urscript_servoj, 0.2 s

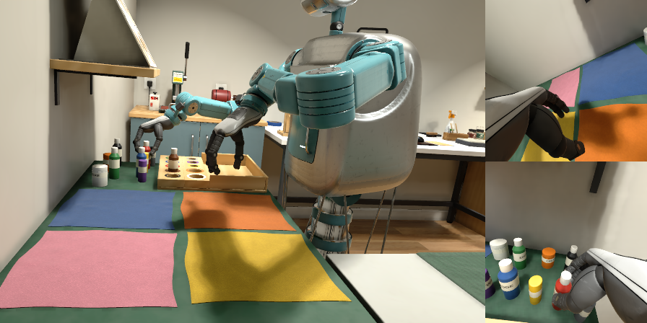R joints 39 44 -38 100 34 -55 68, 586 -233 860, 17 46 -87, 94 -34 0, 24, tips 15 26 124, 21 64 125, 4 65 125. L joints 79 45 -85 139 42 -115 119, 402 203 930, 0 0 -100, -82 -57 0, 60, tips 15 -10 124, 21 -85 125, 4 -84 125. Torso joints 288. Base. Camera 570 1006 1131, -24 -94 -22, -97 23 9
servoj([0.6763, 0.7671, -0.6632, 1.7426, 0.5967, -0.9630, 1.1954]) # right
rq_move(192) # right
set_thumb([0.015, 0.026, 0.124]) # right
set_index([0.021, 0.064, 0.125]) # right
set_middle([0.004, 0.065, 0.125]) # right
servoj([1.3758, 0.7889, -1.4843, 2.4223, 0.7410, -2.0101, 2.0732]) # left
rq_move(96) # left
set_thumb([0.015, -0.010, 0.124]) # left
set_index([0.021, -0.085, 0.125]) # left
set_middle([0.004, -0.084, 0.125]) # left
set_torso([0.288])
set_base([0.000, 0.000, 0.0000])

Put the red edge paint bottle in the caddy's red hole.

servoj([0.6822, 0.7695, -0.6604, 1.7547, 0.6006, -0.9783, 1.1990]) # right
rq_move(231) # right
set_thumb([0.016, 0.034, 0.122]) # right
set_index([0.021, 0.059, 0.124]) # right
set_middle([0.004, 0.062, 0.125]) # right
